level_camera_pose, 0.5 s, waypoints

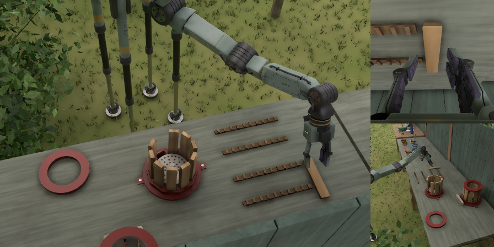R 495 1196 699, 11 90 -43, 97 0 24, 51. Base. Camera 2058, 4 82 57, 100 -5 0
R624799425511590457597500524051 B500500500

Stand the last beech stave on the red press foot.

R624808425
